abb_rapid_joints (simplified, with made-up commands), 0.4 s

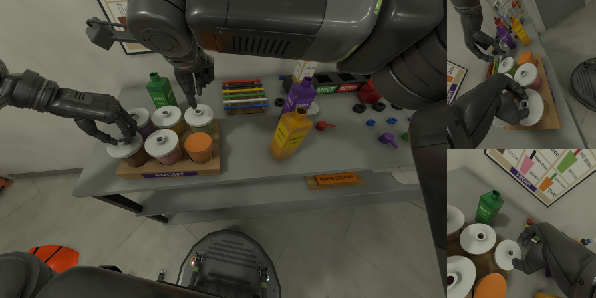R joints 123 -4 -86 87 75 -88 82, 477 155 179, 0 0 -100, 99 17 0, 37, tips 15 20 124, 24 73 126, 6 73 125, -10 40 66, -22 39 60. L joints 76 96 -45 126 121 -72 -28, 351 315 134, -1 0 -100, -50 87 0, 16, tips 14 -24 124, 24 -54 125, 6 -56 125, -10 -43 56, -22 -42 51. Torso joints 160. Base. Head 10 45. Camera 170 18 424, 54 12 -83, 17 -98 -3
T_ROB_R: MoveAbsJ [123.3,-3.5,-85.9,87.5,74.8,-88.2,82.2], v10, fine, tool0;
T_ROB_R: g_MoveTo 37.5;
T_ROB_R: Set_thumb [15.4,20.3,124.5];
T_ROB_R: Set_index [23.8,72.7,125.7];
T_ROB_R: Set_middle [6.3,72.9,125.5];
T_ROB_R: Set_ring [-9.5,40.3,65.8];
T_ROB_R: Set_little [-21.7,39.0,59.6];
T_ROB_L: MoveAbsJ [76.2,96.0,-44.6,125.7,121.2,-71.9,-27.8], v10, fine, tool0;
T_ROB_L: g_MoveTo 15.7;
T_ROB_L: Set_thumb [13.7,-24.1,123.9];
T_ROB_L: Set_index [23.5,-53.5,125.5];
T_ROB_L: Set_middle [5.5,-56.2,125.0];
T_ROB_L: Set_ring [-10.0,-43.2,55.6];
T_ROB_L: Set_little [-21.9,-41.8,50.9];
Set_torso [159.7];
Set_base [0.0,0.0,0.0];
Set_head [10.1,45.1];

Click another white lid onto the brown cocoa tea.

T_ROB_R: MoveAbsJ [123.3,-3.3,-85.9,87.8,74.8,-88.1,82.3], v10, fine, tool0;
T_ROB_R: Set_thumb [15.4,20.5,124.5];
T_ROB_R: Set_index [23.9,72.7,125.8];
T_ROB_R: Set_middle [6.3,73.4,125.5];
T_ROB_R: Set_ring [-9.6,40.3,65.8];
T_ROB_R: Set_little [-21.6,39.1,59.7];
T_ROB_L: MoveAbsJ [76.5,95.6,-43.9,125.6,121.3,-72.5,-27.2], v20, fine, tool0;
T_ROB_L: g_MoveTo 1.0;
T_ROB_L: Set_thumb [16.1,-42.7,120.0];
T_ROB_L: Set_index [21.4,-44.5,121.8];
T_ROB_L: Set_middle [5.4,-48.4,121.3];
T_ROB_L: Set_ring [-10.1,-43.5,55.4];
T_ROB_L: Set_little [-21.5,-41.8,50.9];
Set_base [0.0,-0.1,0.0];
Set_head [10.0,45.1];
